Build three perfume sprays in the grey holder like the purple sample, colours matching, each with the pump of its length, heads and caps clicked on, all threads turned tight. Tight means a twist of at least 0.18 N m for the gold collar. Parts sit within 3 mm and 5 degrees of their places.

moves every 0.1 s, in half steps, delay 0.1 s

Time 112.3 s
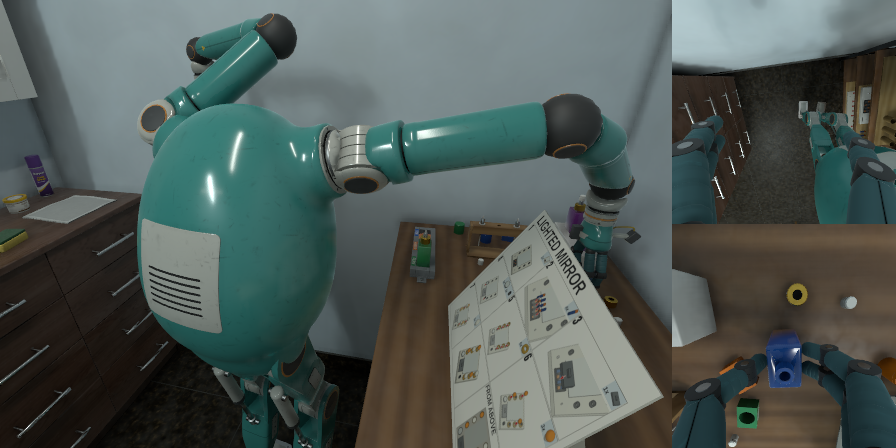C527 R645628423500600500479500402035t500474645i512526646m488526646e591533386 L411563524500600500591500459126t500575645i512426647m488426647e471498479

Rt500502500i500498500m500498500
Rt500508498i500494499m500494499
Rt500514495i500489497m500490497
Rt500515495i500489497m500489497
Rt500515495i500488497m500488497
hold
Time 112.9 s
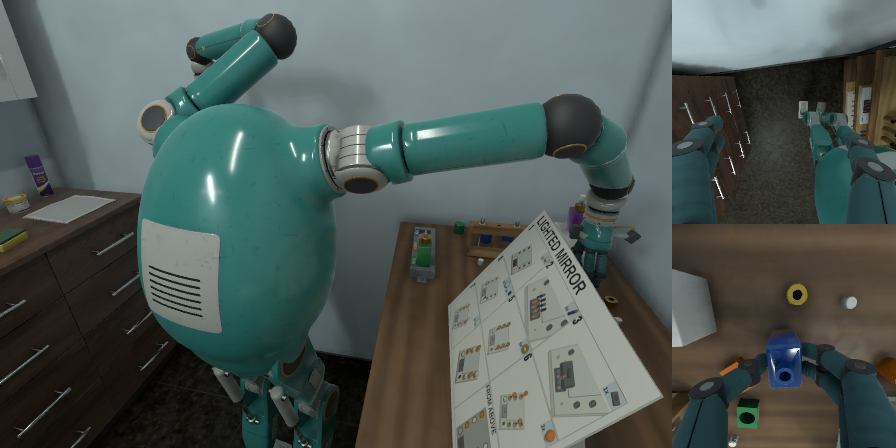C527 R645628423500600500479500402029t500477645i512523646m488523646e591533386 L411563524500600500591500459126t500575645i512426647m488426647e471498479

hold
R498482501m500488496
R495462503
R477442506500492500500
R449434510499480502500
R419448521500468500500
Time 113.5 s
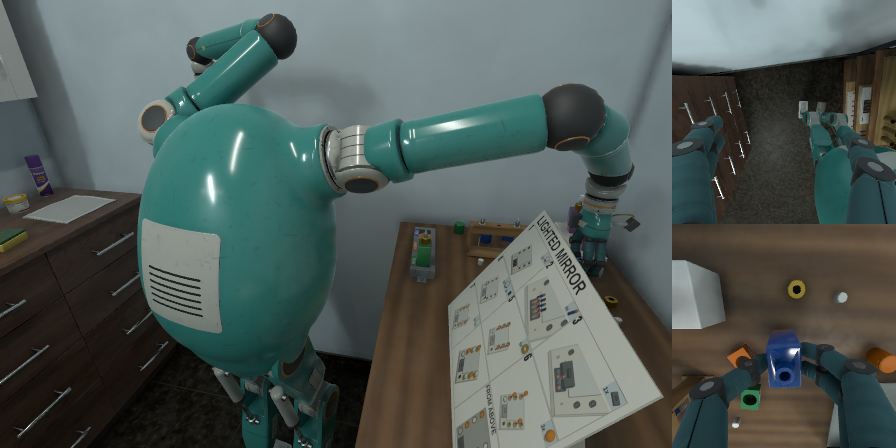C527 R641619424500600500483500401029t500477645i512523647m488523646e589529383 L411563524500600500591500459126t500575645i512426647m488426647e471498479

R395472526500460500500
R386488528499458502500e474472466
R384490529499456502500e479482471
R386490536501454502500
R388490541499454502500
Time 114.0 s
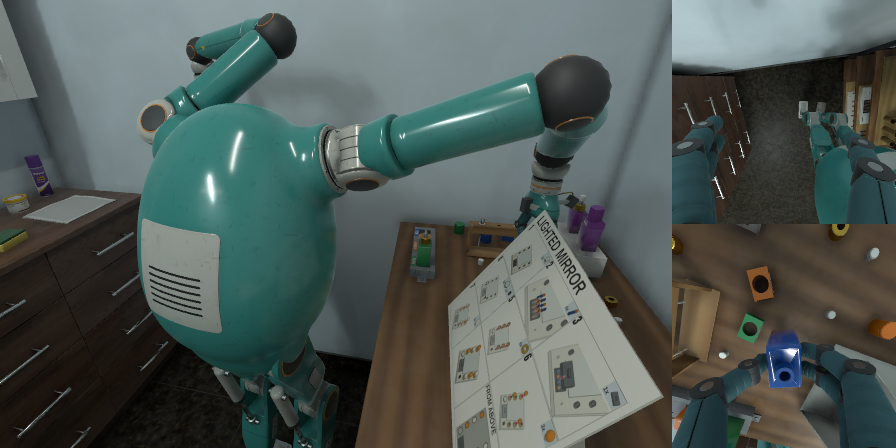C527 R613613431501600500521500402029t500477645i512523647m488523646e581519374 L411563524500600500591500459126t500575645i512426647m488426647e471497479

R395488555499452502500
R402488568499450502500
R413490579501450502500
R425490589501450502500
R436488600501450502500
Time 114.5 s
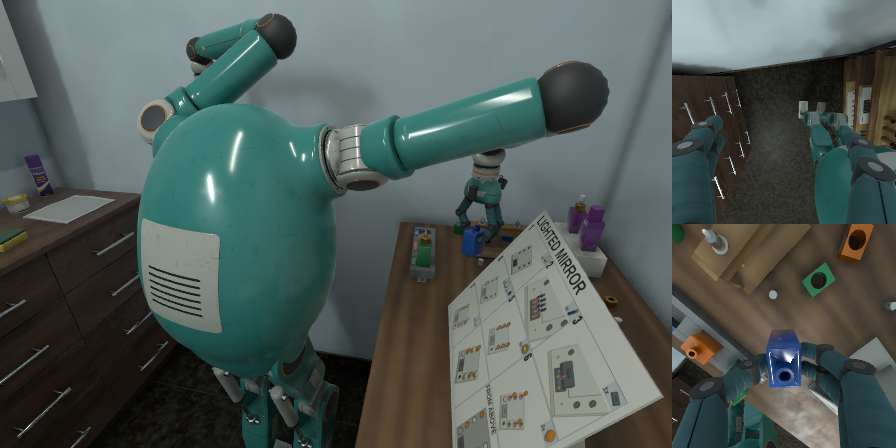C527 R588610449500600500562500421029t500477645i512523647m488523646e584521378 L411563524500600500591500459126t500575645i512426647m488426647e471498479

R448488608500452500500
R458490611500454500500
R463492614500456500500e524548613
R468492613502456501500e511538615
R469498610502458501500e501536613
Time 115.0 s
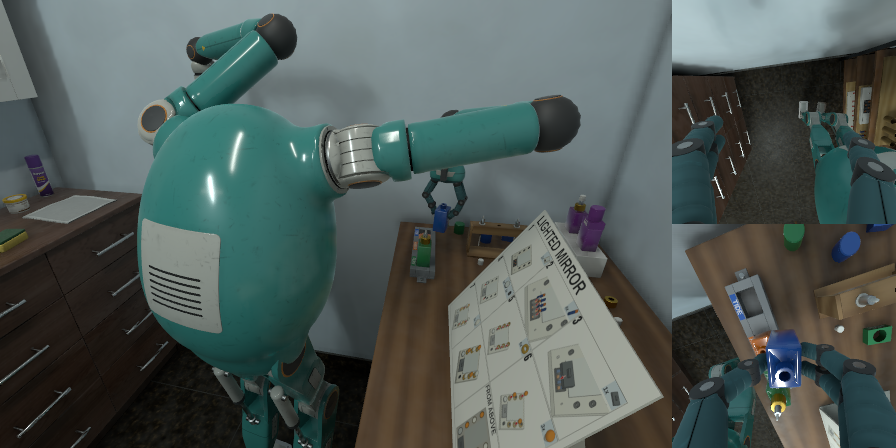C527 R576607478500600500589500455029t500477645i512523647m488523646e595535404 L411563524500600500591500459126t500575645i512426647m488426647e471498479

R475524588502466501500e495538592
R480558561500476500500e493542569
R491560533500488500500
R497548510
R500526500
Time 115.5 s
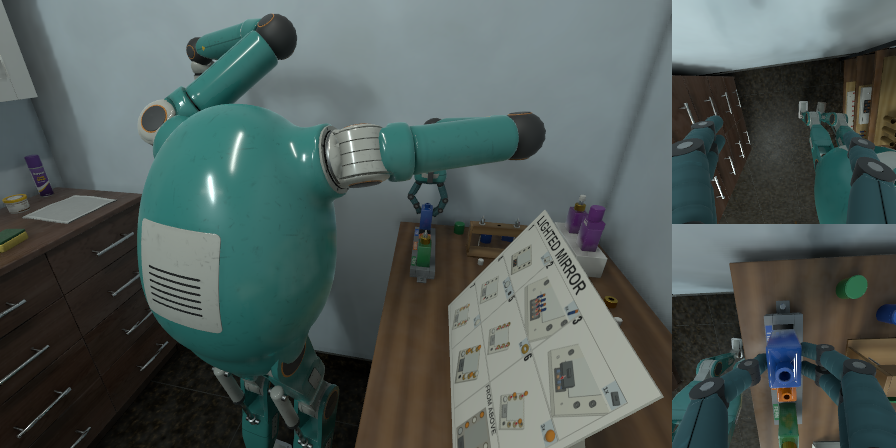C527 R571616496500600499597500477029t500477645i512523647m488523646e594545426 L411563524500600500591500459126t500575645i512426647m488426647e471498479

hold
hold
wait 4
R500500500
R500506500501498498500
R500510500
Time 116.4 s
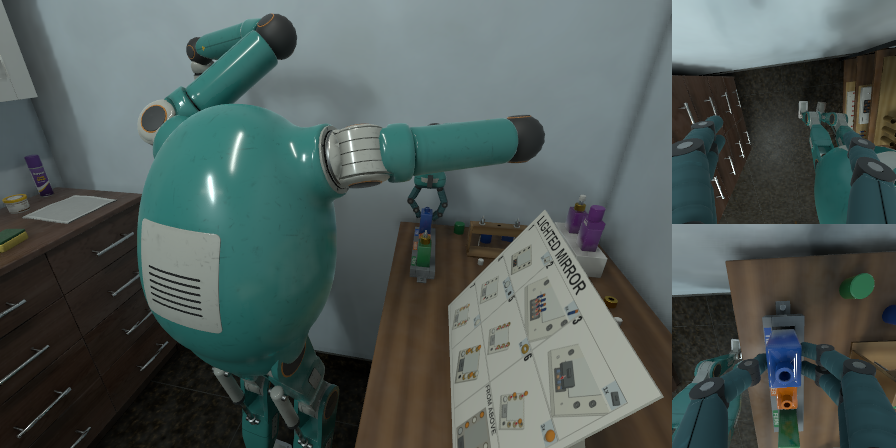C527 R571619496500600500597500477029t500477645i512523647m488523646e594547426 L411563524500600500591500459126t500575645i512426647m488426647e471498479

R500510500501500498500
R500510500501500498500
R498510499
R498510499
R500510500
